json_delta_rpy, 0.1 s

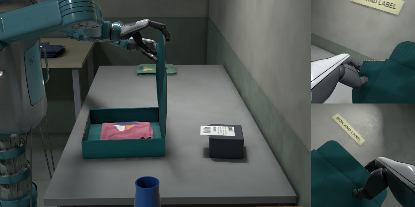R 566 -31 355, 74 -1 -67, 67 0 74, 51, tips 15 14 125, 21 81 126, 4 80 125. L 560 156 256, 49 -72 -50, -83 -56 0, 0, tips 13 -42 123, 21 -52 125, 0 -56 125. Base. Camera 533 -1470 681, 1 94 -35, 100 -2 -1

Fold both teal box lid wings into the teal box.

{"right": {"position": {"x": 0.4, "y": 0.2, "z": 1.2}, "rotation": {"roll": 0.0, "pitch": 0.0, "yaw": 0.3}, "grip": 0.47, "thumb": {"thumb_x": -0.1, "thumb_y": 1.7, "thumb_z": 0.1}}}
